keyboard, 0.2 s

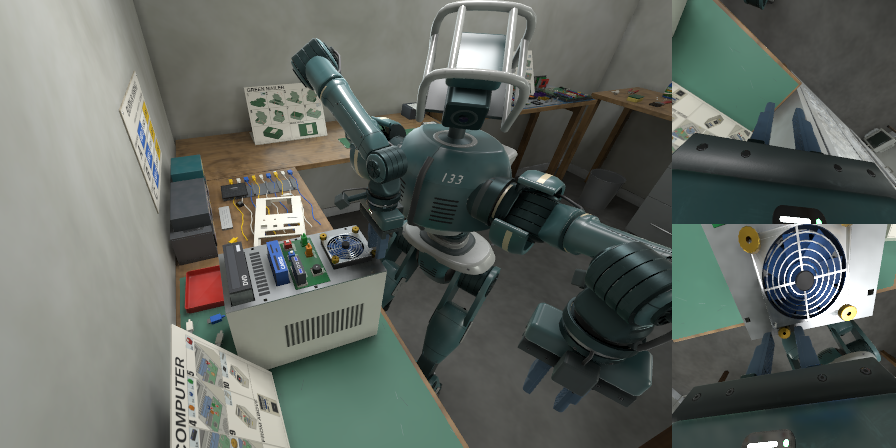R 102 494 563, 0 100 0, -35 0 94, 30. L 286 433 213, 0 100 0, 78 0 -63, 27. Base. Camera 759, 1 60 80, 100 -2 0

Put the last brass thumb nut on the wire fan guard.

R> f8
